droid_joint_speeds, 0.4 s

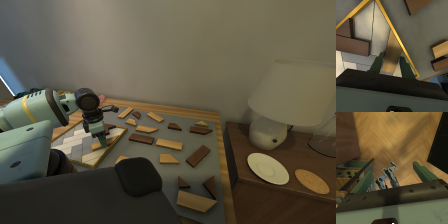R joints 147 96 -93 139 -73 109 -100, 286 -401 148, 1 -1 -100, -57 -82 0, 110. L joints 121 134 -91 130 90 -91 -9, 162 562 46, 0 0 -100, -8 -100 0, 44. Torso joints 383. Base. Head 55 32. Camera 174 74 447, 49 69 -53, 82 -57 0

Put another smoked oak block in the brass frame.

[-0.02, 0.00, -0.02, 0.00, -0.03, -0.02, 0.00, 0.00, 0.05, -0.22, 0.13, 0.13, 0.10, -0.16, 0.37, 0.52, 0.008, 0.000, 0.000, 0.000, 0.00, 0.00]
